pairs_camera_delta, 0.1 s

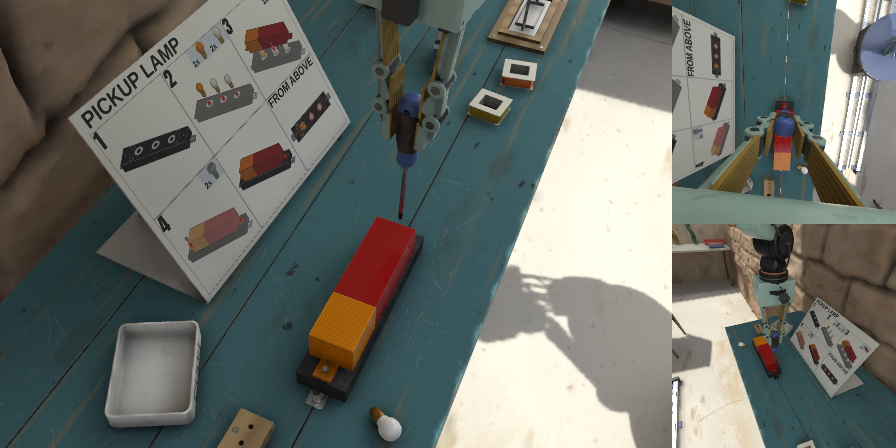R 87 -122 871, 0 67 75, 86 38 -33, 30. Camera 801, 0 -67 -75

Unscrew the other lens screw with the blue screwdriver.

position x=+0 y=+0 z=+0 rotation rx=+0.0 ry=-0.1 rz=-0.1 grip=-30
